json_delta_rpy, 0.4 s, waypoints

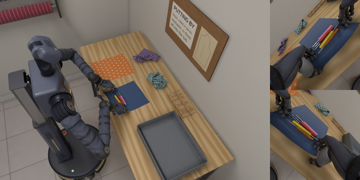R 404 -95 15, -1 -1 -100, 98 22 -1, 40, tips 16 19 125, 21 74 125, 4 74 125, -12 75 122, -28 77 109. L 398 108 15, -1 0 -100, -98 18 1, 41, tips 15 -17 124, 21 -74 125, 4 -74 124, -13 -75 121, -28 -76 109. Base. Camera 181 -938 1414, 24 56 -79, 92 -38 1

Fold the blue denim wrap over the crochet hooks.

{"right": {"position": {"x": 1.5, "y": -0.8, "z": -4.3}, "rotation": {"roll": -0.1, "pitch": 0.6, "yaw": 0.0}, "grip": 0.21, "thumb": {"thumb_x": -0.4, "thumb_y": 12.5, "thumb_z": -1.5}, "index": {"index_x": 0.3, "index_y": -8.9, "index_z": 0.4}, "middle": {"middle_x": 0.0, "middle_y": -7.6, "middle_z": 1.0}, "ring": {"ring_x": 0.0, "ring_y": -9.0, "ring_z": 0.0}, "little": {"little_x": 0.0, "little_y": -8.5, "little_z": 0.0}}, "left": {"position": {"x": 1.3, "y": 0.0, "z": -4.1}, "rotation": {"roll": 0.1, "pitch": 0.4, "yaw": 0.0}, "grip": 0.45, "thumb": {"thumb_x": -0.4, "thumb_y": -1.6, "thumb_z": 0.1}, "index": {"index_x": 0.0, "index_y": -2.3, "index_z": 1.1}, "middle": {"middle_x": 0.0, "middle_y": -4.0, "middle_z": 2.0}, "ring": {"ring_x": 0.0, "ring_y": -0.1, "ring_z": 0.0}, "little": {"little_x": 0.0, "little_y": -0.2, "little_z": 0.0}}}
